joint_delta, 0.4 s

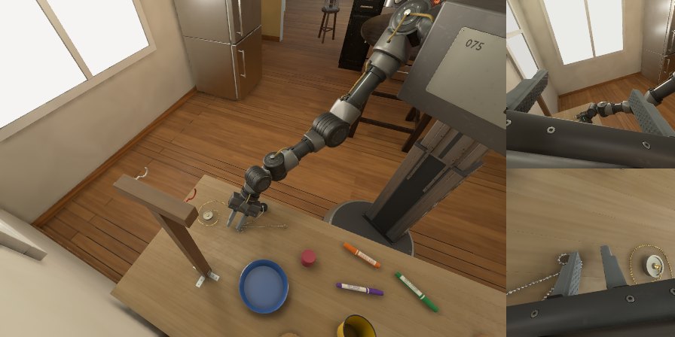R joints 38 -3 9 42 -8 -42 122, 755 -213 27, 62 16 -77, 69 -58 44, 28. L joints 67 52 -3 134 -62 19 -85, 411 184 684, 33 -94 -7, -88 -28 -39, 110. Torso joints 845. Camera 854 169 812, -29 -57 -77, -87 50 -4

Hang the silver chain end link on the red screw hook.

R466508407639486336442500 L500500499499500500499500
